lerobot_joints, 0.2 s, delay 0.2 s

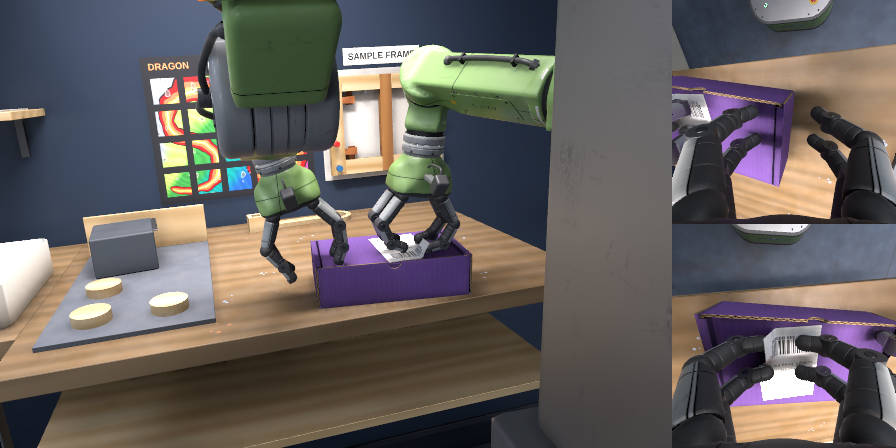R joints -22 -10 56 50 39 -108 -35, 492 -6 69, 8 12 -99, -4 99 11, 26, tips 19 -22 131, 18 19 130, -18 19 131, -18 -19 131. L joints 2 -13 57 52 54 -116 -54, 494 146 67, 2 -27 -96, 4 96 -27, 58, tips 19 37 147, 18 -37 146, -18 -35 146, -18 37 147. Torso joints 811. Base. Camera -234 226 320, 95 -16 -26, -18 -98 -6
{"right_j1.pos": -22.3, "right_j2.pos": -10.2, "right_j3.pos": 56.1, "right_j4.pos": 50.1, "right_j5.pos": 39.1, "right_j6.pos": -108.2, "right_j7.pos": -35.0, "right_grip.pos": 20, "right_thumb_x.pos": 18.8, "right_thumb_y.pos": -22.2, "right_thumb_z.pos": 130.6, "right_index_x.pos": 18.4, "right_index_y.pos": 19.5, "right_index_z.pos": 130.3, "right_middle_x.pos": -18.4, "right_middle_y.pos": 19.1, "right_middle_z.pos": 130.7, "right_ring_x.pos": -18.4, "right_ring_y.pos": -19.4, "right_ring_z.pos": 130.7, "left_j1.pos": 2.0, "left_j2.pos": -13.5, "left_j3.pos": 57.1, "left_j4.pos": 51.6, "left_j5.pos": 54.2, "left_j6.pos": -116.1, "left_j7.pos": -54.1, "left_grip.pos": 46, "left_thumb_x.pos": 18.6, "left_thumb_y.pos": 37.0, "left_thumb_z.pos": 146.7, "left_index_x.pos": 18.4, "left_index_y.pos": -36.6, "left_index_z.pos": 146.4, "left_middle_x.pos": -18.4, "left_middle_y.pos": -35.4, "left_middle_z.pos": 146.4, "left_ring_x.pos": -18.4, "left_ring_y.pos": 37.1, "left_ring_z.pos": 146.6, "t1.pos": 811.5, "forward.pos": 0.0, "left.pos": 0.0, "turn_left.pos": 0.0}

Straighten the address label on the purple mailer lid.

{"right_j1.pos": -23.1, "right_j2.pos": -8.4, "right_j3.pos": 55.4, "right_j4.pos": 48.4, "right_j5.pos": 36.9, "right_j6.pos": -109.2, "right_j7.pos": -34.0, "right_grip.pos": 10, "right_thumb_x.pos": 18.8, "right_thumb_y.pos": -16.0, "right_thumb_z.pos": 130.7, "right_index_x.pos": 18.4, "right_index_y.pos": 11.6, "right_index_z.pos": 130.3, "right_middle_x.pos": -18.4, "right_middle_y.pos": 11.3, "right_middle_z.pos": 130.7, "right_ring_x.pos": -18.4, "right_ring_y.pos": -11.6, "right_ring_z.pos": 130.7, "left_j1.pos": 0.9, "left_j2.pos": -12.4, "left_j3.pos": 55.9, "left_j4.pos": 50.2, "left_j5.pos": 52.6, "left_j6.pos": -115.8, "left_j7.pos": -53.4, "left_grip.pos": 45, "left_thumb_x.pos": 18.6, "left_thumb_y.pos": 36.9, "left_thumb_z.pos": 146.7, "left_index_x.pos": 18.4, "left_index_y.pos": -36.6, "left_index_z.pos": 146.1, "left_middle_x.pos": -18.4, "left_middle_y.pos": -41.4, "left_middle_z.pos": 149.5, "left_ring_x.pos": -18.4, "left_ring_y.pos": 37.1, "left_ring_z.pos": 146.2, "t1.pos": 810.7, "forward.pos": 0.0, "left.pos": 0.0, "turn_left.pos": 0.0}
